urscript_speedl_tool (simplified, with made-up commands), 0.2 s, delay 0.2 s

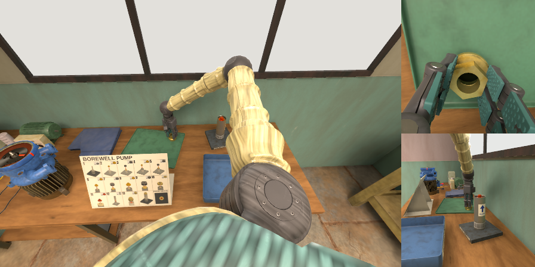R -203 798 776, 1 100 0, -89 1 45, 38. Base. Head -55 45. Camera 848, 0 71 70, 100 0 0

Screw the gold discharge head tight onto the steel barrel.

speedl(in_tool([-0.002, -0.002, -0.082, 0.00, 0.00, 0.00]), a=5)
rq_move(185)
set_base([0.000, 0.000, 0.00])
set_head([0.00, 0.00])
